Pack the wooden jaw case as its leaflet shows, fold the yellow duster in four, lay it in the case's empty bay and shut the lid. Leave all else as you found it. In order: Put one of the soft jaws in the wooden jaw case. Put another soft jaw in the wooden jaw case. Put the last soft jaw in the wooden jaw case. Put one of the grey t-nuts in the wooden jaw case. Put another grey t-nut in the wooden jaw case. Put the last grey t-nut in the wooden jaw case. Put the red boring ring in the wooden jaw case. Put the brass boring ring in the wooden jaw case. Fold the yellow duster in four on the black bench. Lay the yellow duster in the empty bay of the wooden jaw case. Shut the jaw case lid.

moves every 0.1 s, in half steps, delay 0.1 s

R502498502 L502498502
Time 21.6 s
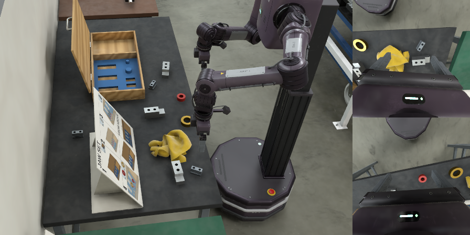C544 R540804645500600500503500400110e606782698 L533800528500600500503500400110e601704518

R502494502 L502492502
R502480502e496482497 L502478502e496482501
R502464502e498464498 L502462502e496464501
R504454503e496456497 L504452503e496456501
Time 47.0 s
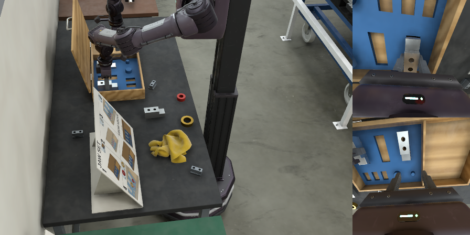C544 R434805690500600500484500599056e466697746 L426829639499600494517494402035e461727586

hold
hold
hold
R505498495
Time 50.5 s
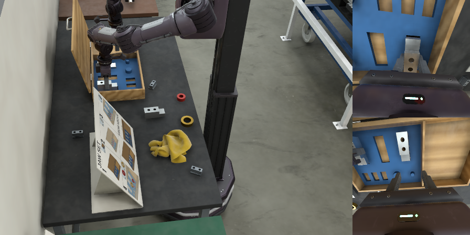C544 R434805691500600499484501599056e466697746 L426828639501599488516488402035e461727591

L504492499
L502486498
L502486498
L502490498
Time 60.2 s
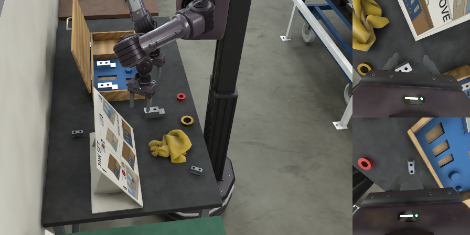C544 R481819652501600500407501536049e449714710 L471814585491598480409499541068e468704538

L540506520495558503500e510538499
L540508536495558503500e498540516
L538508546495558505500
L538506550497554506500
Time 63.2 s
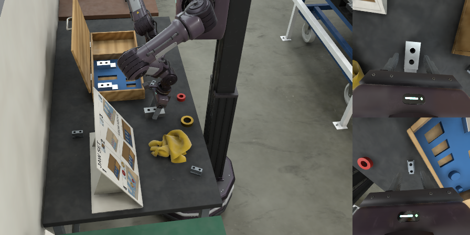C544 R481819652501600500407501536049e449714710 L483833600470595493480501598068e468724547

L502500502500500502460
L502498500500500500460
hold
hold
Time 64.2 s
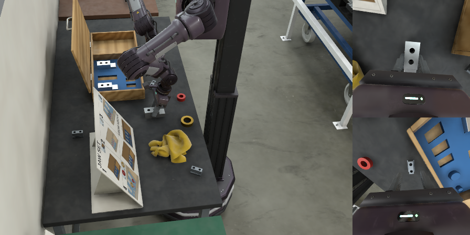C544 R481819652500600500407501536049e449714710 L483833600470595493480500598035e468724547

R499470510500502500500 L502464500e526502459
R492472541500514500500 L502434502
R488484577500524500500 L499412508
R483490597500530502500 L476418529e496510512
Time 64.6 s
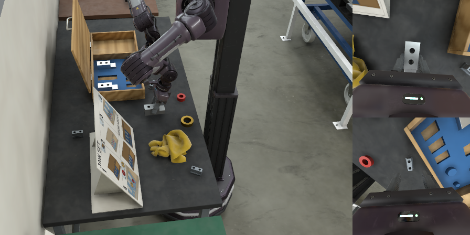C544 R480815656501600500408501540056e450711715 L483825600470595494480500598035e473724540

R480490602500534500500e568480626 L451440552e445486565
R478488604500534500500e588484629 L434468570e421460592
R480486604500532500500e601482617 L427488575498502500500e430444598
R478482600500532500500e608474599 L425496575e448450586
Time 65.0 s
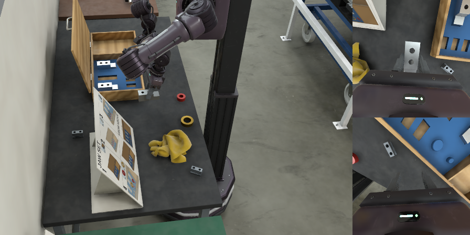C544 R476812678500600500421501561056e464706742 L474812609470595494480500598035e465721550

R483480597502532500500 L428496573e471472567
R484478589502530500500 L430496571502502502500e483488554
R485478581500528500500 L430496571
R487482569500524500500 L428496573
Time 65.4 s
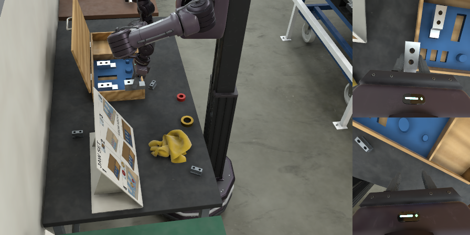C544 R471808699500600499438501578056e487699761 L457812626470595493481501598035e457715567

R491488555502518500500 L426496573500502500500
R493492537502512500500 L426498573
R495494522500508500500 L428496571
R499496508 L432496568502502502500
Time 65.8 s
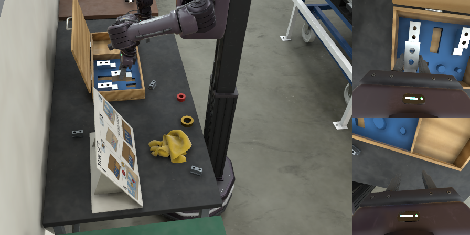C544 R468805712500600499450501587056e501697766 L440812643470595493482501598035e456715580

L437496564
L446504553
L456514542
L472528527
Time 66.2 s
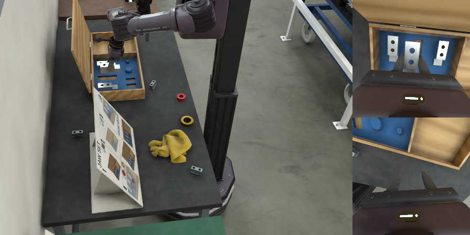C544 R467805714500600499451501587056e503696767 L426813657470595494483501599035e457715595

L490538511
L500538500
L503530496
L505518497
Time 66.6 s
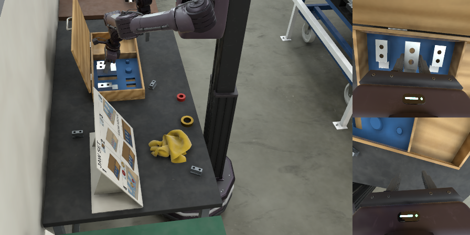C544 R468805714500600499451501587056e503696767 L421821661469595494483501599035e460719602

R502498498 L505510497
hold
L502498498
hold
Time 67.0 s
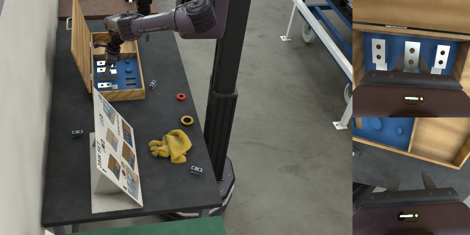C544 R468805713500600499451501587056e503696766 L422824661469595494483501599035e462721602

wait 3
R503498496 L503496494
hold
R503498496
hold
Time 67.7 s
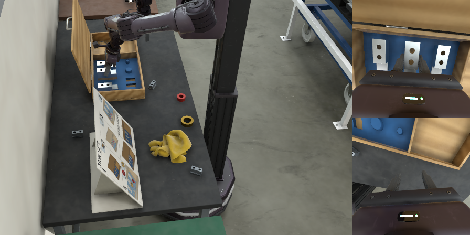C544 R467805713500600499451501587056e502696766 L422824661469595494483501599035e461721602

hold
hold
hold
L503496496
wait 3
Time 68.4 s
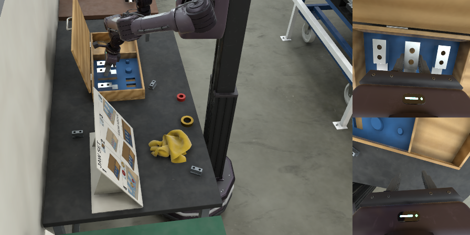C544 R468805713500600499451501587056e502696766 L421824661469595494483501599035e461721602

L502498498504502503500
L502502498511502506500
L503504496517502508500
L503506494517500508500
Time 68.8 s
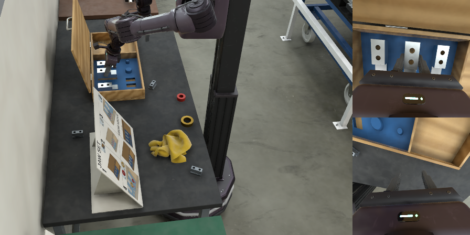C544 R468805713500600499451501587056e502696766 L421825661467594500484495599035e460721599

L503506496511500506500
L504508499
L506506501502500500500
L508500501
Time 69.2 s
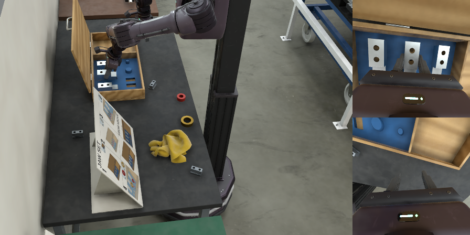C544 R467805713500600499451501587056e502696766 L422827660464593506485488598035e460722593

L506498499500500498500
L503500496501500492500
L501500494501500492500
L501498494
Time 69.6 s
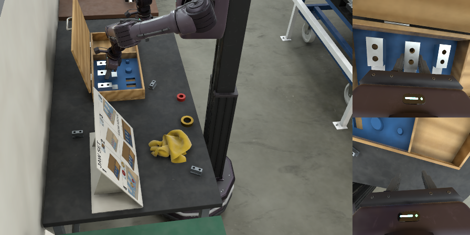C544 R468805713500600499451501587056e502696766 L422828660467594507484488598035e460722593

L501500494496500499500
L501504496488500498500
L502506498484500498500
L502508498486500498500
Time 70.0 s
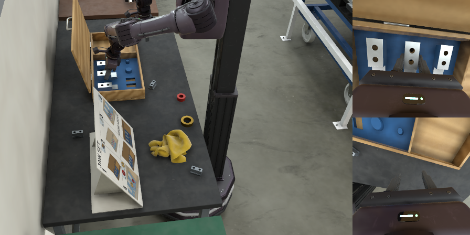C544 R468805713500600499451501587056e502696766 L422829660469595502484493598035e460723596

L502508498492500499500e516516530
L502504498494500499500e515516522
Le508508515
hold
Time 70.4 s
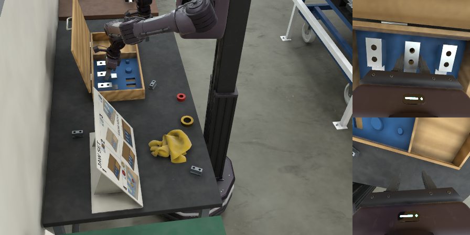C544 R468805713500600499451501587056e502696766 L422830661469595495484500599035e464725602

hold
hold
L502496498500500500500
hold
hold
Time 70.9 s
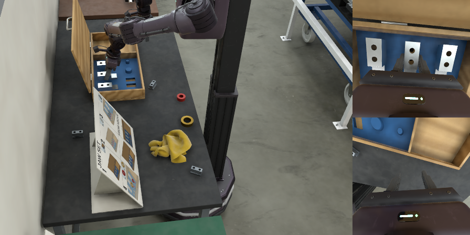C544 R467805713500600499451501587056e502697766 L422830661469595495484501599035e464725603

hold
L502498498500500500510
L502498498500500500509
hold
hold
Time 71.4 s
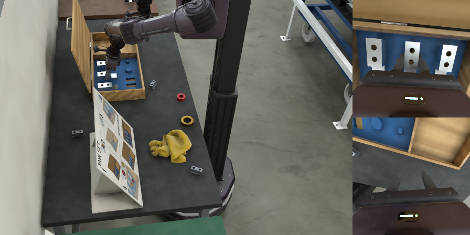C544 R468805713500600499451501587056e502697766 L422830661470595494484501599035e464725603

hold
hold
R503498496502500500493 L502494498
R506500487502496500500 L502482498502500500500
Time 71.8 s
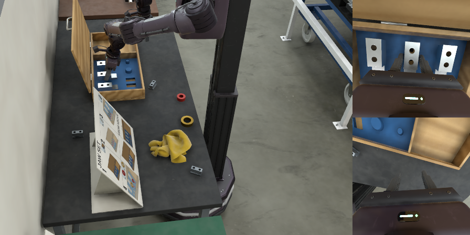C544 R467805713500600499451501587056e502697766 L421830661470595495484501599044e464725603

R507504475500492500500 L505462495502500500506
R509506463500488500500 L506434489500500500500
R513508451500486500500 L513416482
R516512442500482500500 L531434452499504496500
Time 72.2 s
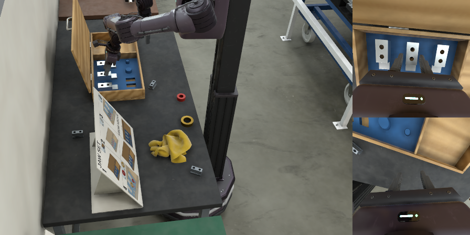C544 R469806707500600500445500584049e497698765 L422819660469595495484500599045e460721599

R517514436500480500500 L549464422499506492500
R516512429500478502500 L559486407501508492500
R516512427500478502500e424520451 L562498403501508492500
R520512428500478500500 L563502406499508490500
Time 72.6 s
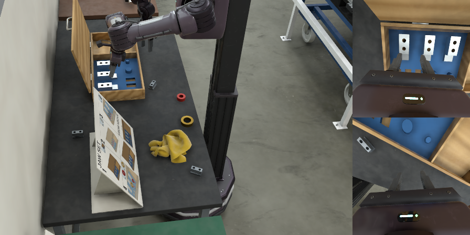C544 R472810693500600500433500574049e482702758 L432812643474596497489500599050e456716580

R518512430500476500500 L563502408499510490500
R517514432500476500500 L563502406499510490500e518484410
R517514432500478500500 L561502405499508490500
R518514430500478500500 L561502405499508490500
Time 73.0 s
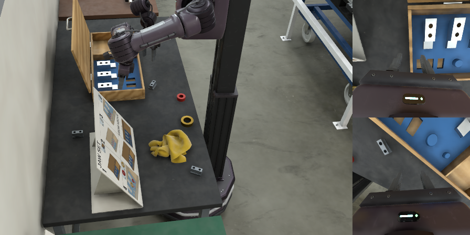C544 R475813677500600500420500561049e466708744 L446813623480598499497501600050e459714559

R517514432500478500500 L561502405499510490500
R517514436500480500500 L561502405501510492500
R514512441500482500500 L561502405499508492500
R513512451498484500500 L563502408499508490500
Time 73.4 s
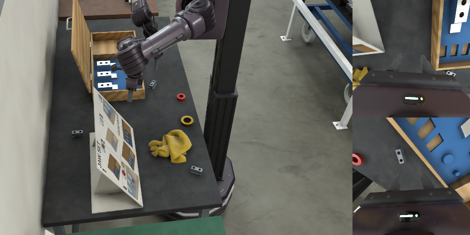C544 R479816663501600500412500547049e456715728 L459813602487599500504501600050e469710538

R511510461498486500500 L564502412499510490500e570476427
R508508469500490502500 L564502412499510492500e578472432
R507506475500492502500 L566502414499508492500e590476433
R506504483500494500500 L570504415499508492500e611490438
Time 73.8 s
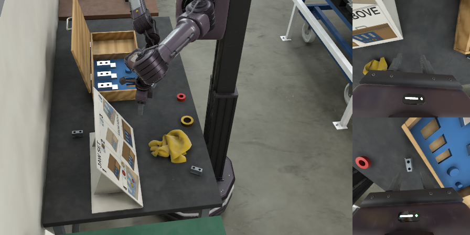C544 R481819654500600500408500539049e453719717 L473814582494600500511501599050e485705520

R506502489500496500500 L572504415497508492500e622494446
L572506415497510492500e620486460
L574506417497510492500
L575506421497508492500
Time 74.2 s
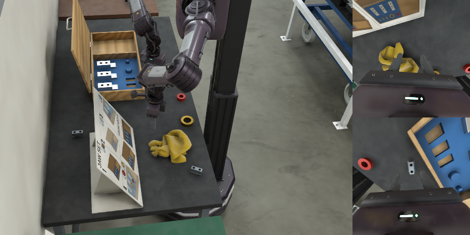C544 R481819652500600500407500536049e452720714 L488815562500600499517501598050e512702508

L575506421497508492500
L574506419497510492500
L574506419497510492500
L575506419497510492500
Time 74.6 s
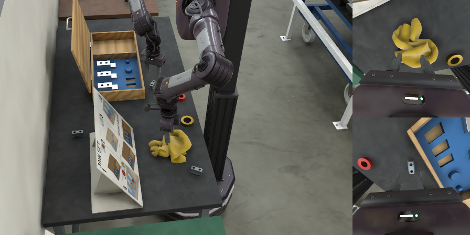C544 R481819652500600500407500536049e453720714 L505817544507600497524501597050e535695506

L575504419497510492500
L571504423499508492500
L564504430499506492500
L554504443497506494500
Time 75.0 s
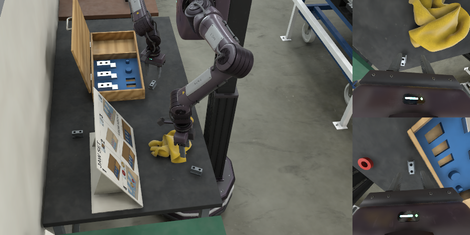C544 R481819652500600500407500536049e453720714 L521818526513599496530500595050e550688509

L542502455497506495500
L530500472
L518500484500502498500
L509500495
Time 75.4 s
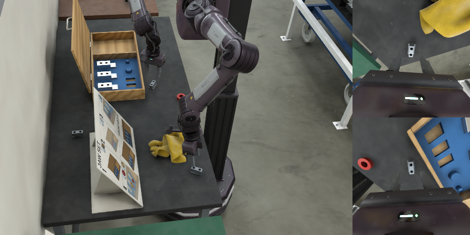C544 R481819652500600500407500536049e453720714 L529819517516599494534501594050e554684511

hold
hold
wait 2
R502500502 L501498504
R501500504 L501500506
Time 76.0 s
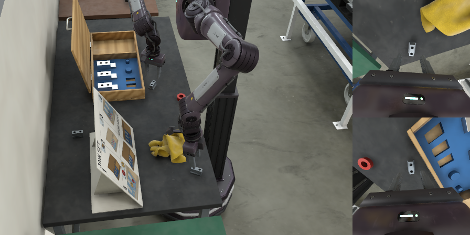C544 R481819652500600500407500536049e453720714 L529819517516599494534500594050e554684511

R501500506
hold
hold
R500512502
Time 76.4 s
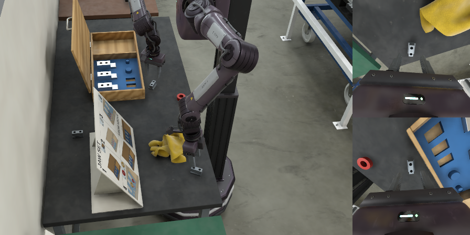C544 R481819652500600500407500536049e453720715 L529819517516599494534500594050e553684511

R500524500
R502536500 L502498502
R502546500
R500546500
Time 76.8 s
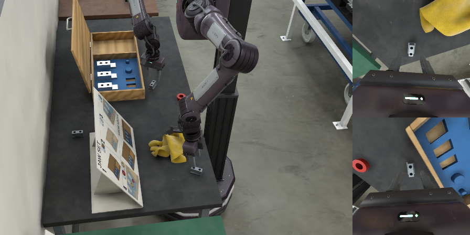C544 R481826652500600500407500536049e453723714 L529819517516599494534500594050e553684511

R502538502
R502526502
R502516502
R502508502
